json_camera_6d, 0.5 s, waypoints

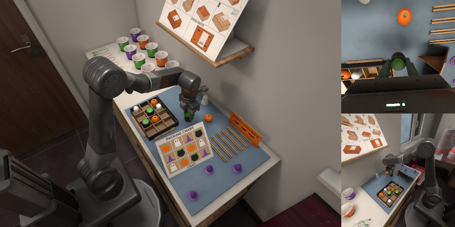R 94 6 976, 5 63 77, 54 64 -55, 41. Base. Camera 883, -4 -63 -78
{"arm": {"position": [0.094, 0.006, 0.976], "rotation": [0.842, -0.442, 0.309, 0.537, 0.637, -0.553], "gripper": 0.041}, "base": [0.000, 0.000, 0.000]}

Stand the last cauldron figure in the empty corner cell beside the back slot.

{"arm": {"position": [-0.004, -0.001, 0.996], "rotation": [0.842, -0.441, 0.311, 0.538, 0.642, -0.546], "gripper": 0.036}, "base": [0.000, 0.000, 0.000]}
